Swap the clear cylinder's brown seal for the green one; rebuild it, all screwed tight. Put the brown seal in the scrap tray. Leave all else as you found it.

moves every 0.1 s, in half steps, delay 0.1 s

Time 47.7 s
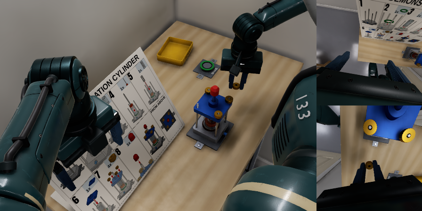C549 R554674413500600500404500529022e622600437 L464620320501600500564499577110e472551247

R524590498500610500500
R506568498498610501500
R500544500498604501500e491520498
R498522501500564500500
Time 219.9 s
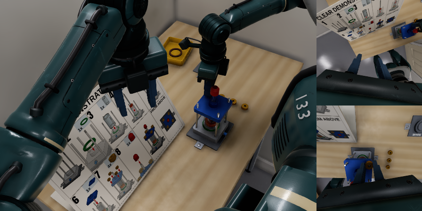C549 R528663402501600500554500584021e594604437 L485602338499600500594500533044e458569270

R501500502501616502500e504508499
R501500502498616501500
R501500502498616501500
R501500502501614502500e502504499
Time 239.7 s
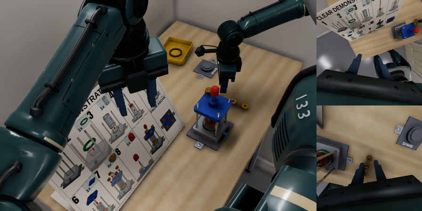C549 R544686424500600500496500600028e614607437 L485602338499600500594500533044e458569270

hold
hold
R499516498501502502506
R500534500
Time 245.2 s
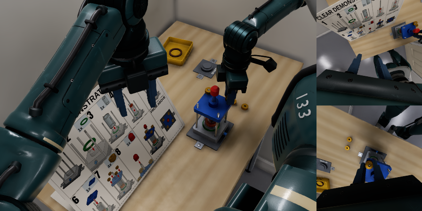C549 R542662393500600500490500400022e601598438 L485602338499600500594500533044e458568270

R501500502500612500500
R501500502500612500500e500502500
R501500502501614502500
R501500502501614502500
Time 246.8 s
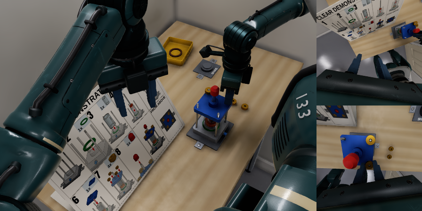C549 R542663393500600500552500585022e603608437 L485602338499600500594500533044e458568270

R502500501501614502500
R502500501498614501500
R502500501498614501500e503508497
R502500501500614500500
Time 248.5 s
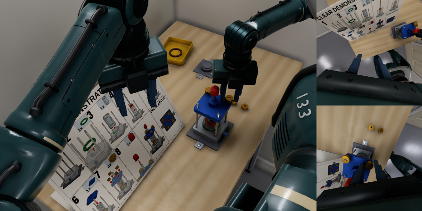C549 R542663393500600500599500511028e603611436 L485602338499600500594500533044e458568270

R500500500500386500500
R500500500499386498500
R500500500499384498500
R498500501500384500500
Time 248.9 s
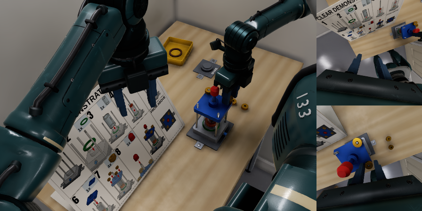C549 R542663393500600500563500577028e603608437 L485602338499600500594500533044e458568270

R500500500500386500500e497484503
R502500499502386499500
R500498500502386499500
R500500500500384500500
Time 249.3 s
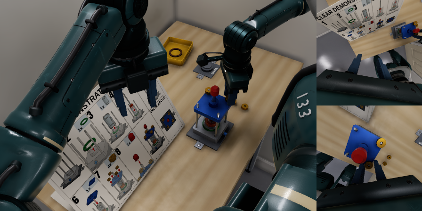C549 R542663393500600500480500598028e602606437 L485602338499600500594500533044e458568270

R500500500500384500500
R500500500500386500500e499488502
R500500500500386500500
R498500501502384499500
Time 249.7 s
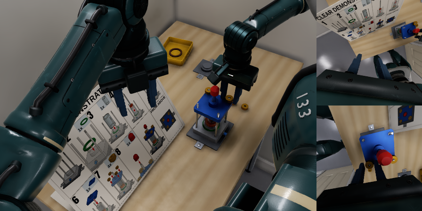C549 R542663393500600500412500547028e602604438 L485602338499600500594500533044e458568270

R500500500502384499500e497484503
R500500500500386500500
R500500500500386500500
R500500500500386500500
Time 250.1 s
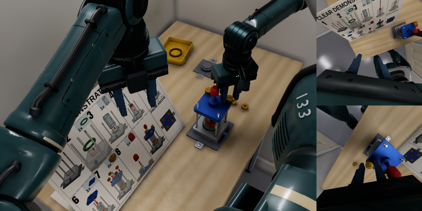C549 R542663393500600500407500462028e602601438 L485602338499600500594500533044e458568270

R500500500502384499500
R500500500502384499500
R500500500500386500500e498486501
R500500500500386500500
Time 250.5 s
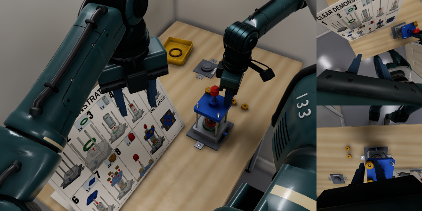C549 R542663393500600501471501404028e601600438 L485602338499600500594500533044e458568270

R500500500500392500500
R500500500500434500500
R500500500500478500500
hold
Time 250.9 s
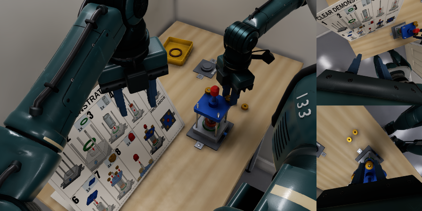C549 R542663393500600500541500409028e601597438 L485602338499600500594500533044e458568270

hold
R500500500500504500472
R500500500500514500500
R500500500500550500500
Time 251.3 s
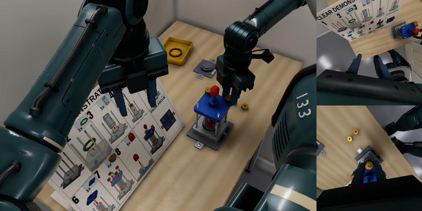C549 R542663393500600500541500409023e601597438 L485602338499600500594500533044e458568270

R500500500500588500500
R500500500500608500500e500506500
R499500502500614500500
R499500502498614501500
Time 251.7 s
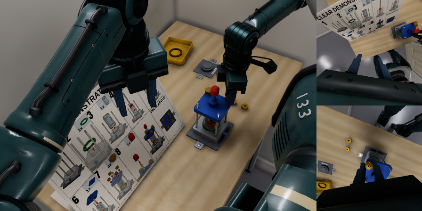C549 R542663393500600500474500403022e601599438 L485602338499600500594500533044e458568270

R499500502499614502500
R501500502501616502500e502504499
R501500502500616500500
R501500502498616501500
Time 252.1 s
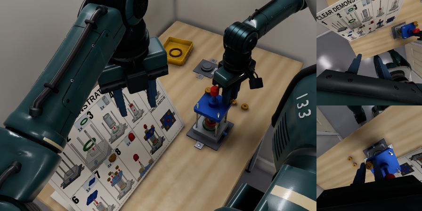C549 R542663393500600500409500458022e601601438 L485602338499600500594500533044e458568270

R501500504501616502500
R501500504500616500500
R501500504500616500500
R501500504500614500500e502502499
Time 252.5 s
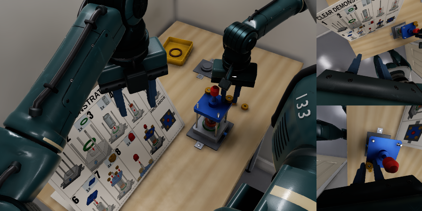C549 R542663393501600500406501533022e602604438 L485602338499600500594500533044e458568270

R503500503500614500500
R503500503500616500500
R503500503500616500500
R502500501500616500500
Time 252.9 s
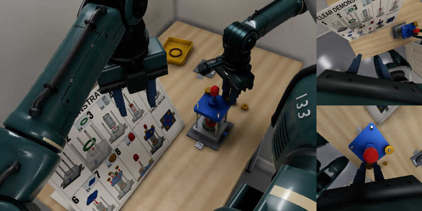C549 R541663393500600500476500597022e602606437 L485602338499600500594500533044e458568270

R502500501500616500500
R502500501500614500500
R502500501500614500500e504506499
R502500501501616502500
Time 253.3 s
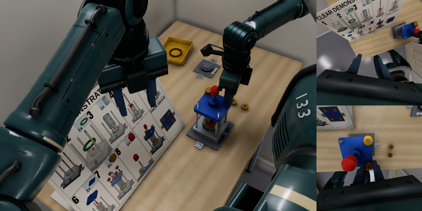C549 R541663393500600500550500586022e602609437 L485602338499600500594500533044e458568270

R502500501501616502500
R502500499498616501500
R502500499498616501500
R502500499499614502500e505508497
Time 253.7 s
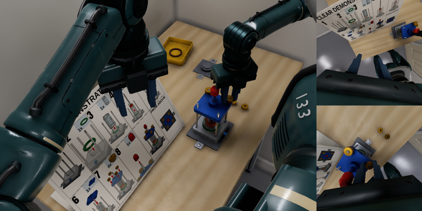C549 R542663393500600500599500516022e603611436 L485602338499600500594500533044e458568270

R502500499501606502500
R500500500501566502500
R500500500500524500500
hold
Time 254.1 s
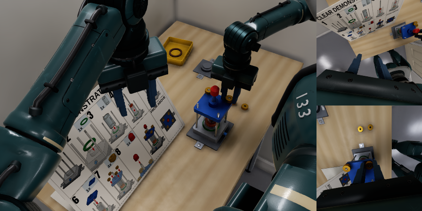C549 R542663393500600500585500447022e603613435 L485602338499600500594500533044e458568270

hold
R500500500501496502515
R500500500500484500506
R500500500500448500500
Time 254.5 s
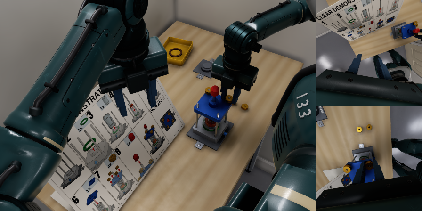C549 R542663393500600500584500446028e604613435 L485602338499600500594500533044e458568270

R500500500500412500500
R500498500500394500500
R500498500500388500500e497482505
R500500500502386499500
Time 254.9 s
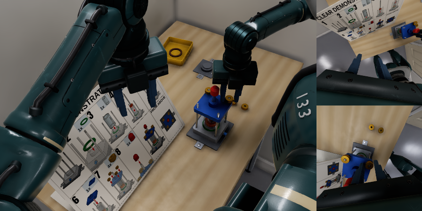C549 R542663393500600500600500501028e604612436 L485602338499600500594500533044e458568270

R500500500502384499500
R500500500500384500500
R500500500499386498500e497486503
R500500500502386499500
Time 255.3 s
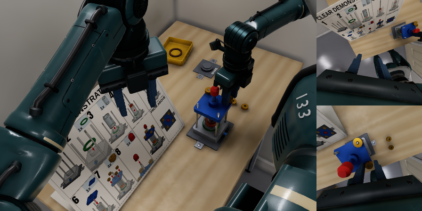C549 R542663393500600500563500578028e603609437 L485602338499600500594500533044e458568270

R500500500500384500500
R500500500500384500500
R500500500502386499500e495482503
R500500500502386499500
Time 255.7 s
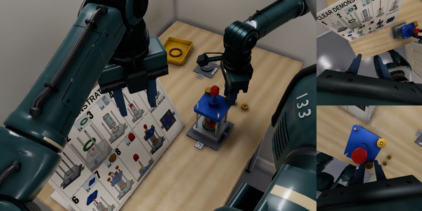C549 R542663393500600500480500598028e603606437 L485602338499600500594500533044e458568270

R500500500500384500500
R500500500500386500500
R500500500502386499500
R500500500502384499500
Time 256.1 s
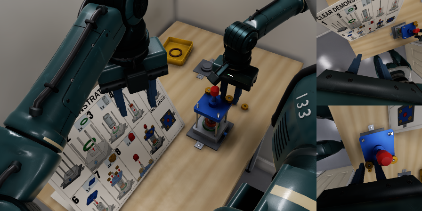C549 R542663393500600500412500547028e602603438 L485602338499600500594500533044e458568270

R500500500500384500500e496484501
R500500500500386500500
R500500500502386499500
R500500500502386499500
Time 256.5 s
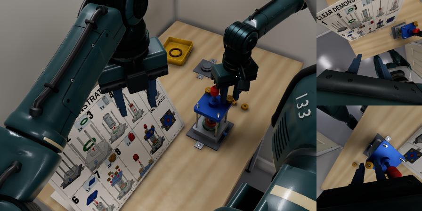C549 R542663393500600500407500462028e602601438 L485602338499600500594500533044e458568270

R500498500500384500500
R500500500500384500500
R500500500502386499500e496486501
R500500500502386499500
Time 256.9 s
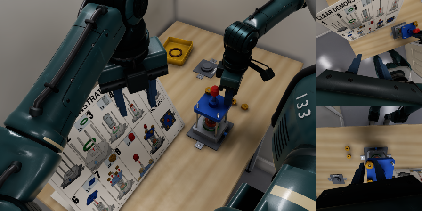C549 R542663393500600500481500402028e601598438 L485602338499600500594500533044e458568270

R500500500500392500500
R500500500500434500500
R500500500500478500500
hold
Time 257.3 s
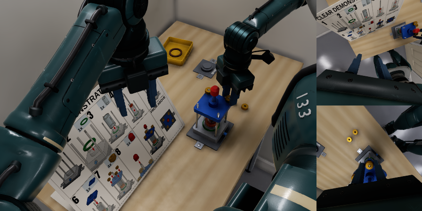C549 R542663393499600500541500409028e601597438 L485602338499600500594500533044e458568270

hold
R500500500500504500472
R500500500500514500500
R500500500500550500500
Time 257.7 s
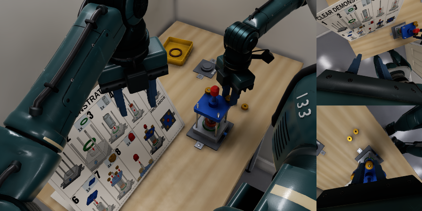C549 R542663393500600500540500408023e601598438 L485602338499600500594500533044e458568270

R500500500500588500500
R500500500500608500500e500506500
R501500502498614501500
R501500502498614501500
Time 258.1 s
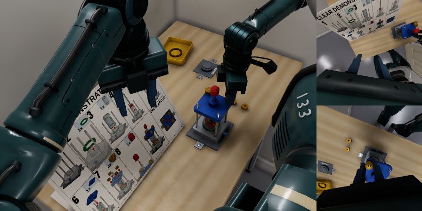C549 R542663393500600501474500403022e601599438 L485602338499600500594500533044e458568270

R501500502498614501500
R501500502500616500500e502504501
R501500502500616500500
R501500502500616500500
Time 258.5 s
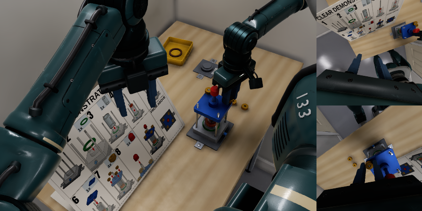C549 R542663393500600500409500458022e601601438 L485602338499600500594500533044e458568270

R501500504501616502500
R501500504501616502500
R501500504501616502500e506504500
R501500504500614500500
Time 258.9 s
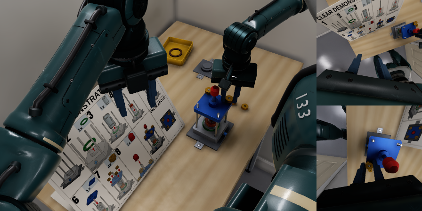C549 R542663393501600500406500533022e602604438 L485602338499600500594500533044e458568270

R503500503500614500500
R503500503500616500500
R502500501500616500500
R502500501500616500500
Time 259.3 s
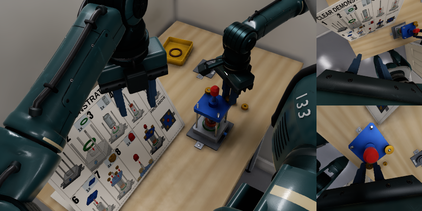C549 R541663393501600500476500597022e602606437 L485602338499600500594500533044e458568270

R502500501501616502500e506504500
R502500501501614502500
R502500501498614501500
R502500501498616501500
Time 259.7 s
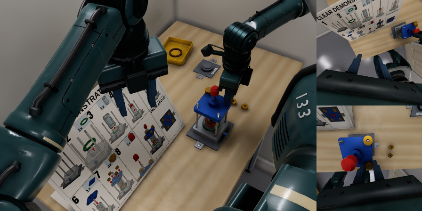C549 R541663393500600500559500580022e603609437 L485602338499600500594500533044e458568270

R502500501498616501500
R502500501498614501500
R502500499499614502500
R502500499501616502500e504508499
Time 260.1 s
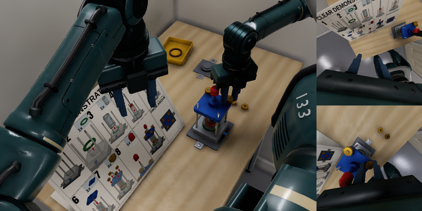C549 R542663393500600500599500516022e603611436 L485602338499600500594500533044e458568270

R502500499500608500500
R500500500500566500500
R500500500501522502500
hold
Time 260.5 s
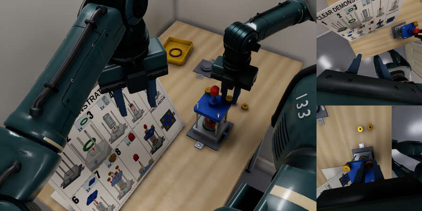C549 R542663393500600500585500447022e603613435 L485602338499600500594500533044e458568270

hold
R500500500500496500514
R500500500500486500506
R500500500501450502500
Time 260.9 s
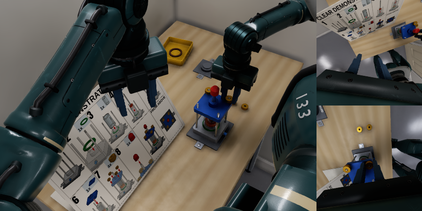C549 R542663393500600500585500448031e603613435 L485602338499600500594500533044e458568270

R500500500501412502500
R501500502500394500500
R500500500501388498500e495482505
R500500500502386499500
